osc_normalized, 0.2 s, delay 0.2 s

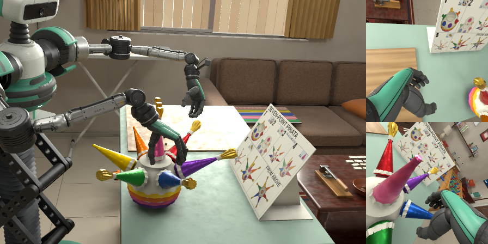R 620 -145 215, 7 -17 -98, 86 52 -3, 64, tips 15 7 124, 21 86 126, 4 86 125, -12 86 121, -28 89 109. L 566 349 203, -21 -78 -58, -62 -36 70, 53, tips 15 -12 124, 21 -81 126, 4 -81 125, -13 -81 122, -27 -83 109. Base. Camera 938 -1227 801, -23 90 -37, 96 27 7

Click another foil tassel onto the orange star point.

[0.016, -0.001, -0.033, 0.003, 0.003, 0.014, -0.33, 0.000, 0.000, 0.000, 0.000, 0.000, 0.000, 0.000, 0.000, 0.000, 0.000, 0.000, 0.000, 0.000, -0.006, -0.006, -0.186, 0.258, -0.048, 0.147, -0.144, -0.126, -0.12, 0.000, 0.000, 0.000, 0.000, 0.000, 0.000, 0.000, 0.000, 0.000, 0.000, 0.000, 0.000, 0.000, 0.000, 0.000, 0.000, 0.000, 0.000]
